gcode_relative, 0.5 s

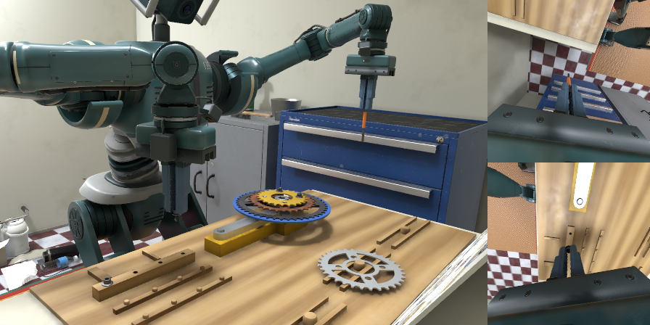R 402 -261 109, 0 1 -100, 94 35 0, 8. L 408 346 232, 0 0 -100, -100 -3 0, 4. Base. Camera 875 -647 321, -64 73 -23, 75 67 4

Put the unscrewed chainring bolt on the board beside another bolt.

T1 G91 G1 X3.4 Y-68.7 Z-31.1 A0.1 B0.3 C-57.4 S0.0
T2 G91 G1 X0.0 Y0.0 Z0.0 A0.0 B0.0 C0.0 S0.3
